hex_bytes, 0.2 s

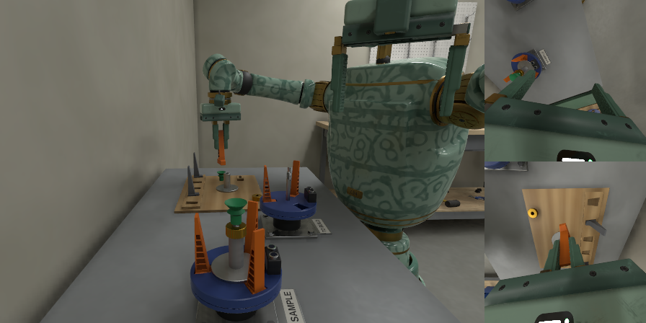R -63 157 845, 0 100 1, -96 1 -28, 16. L 181 17 368, 0 100 0, 83 0 -56, 110. Base. Camera 330, 0 24 97, 100 0 0

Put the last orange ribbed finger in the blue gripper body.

9DC6FF7397F9813C11FFF800800800800800800000800800800
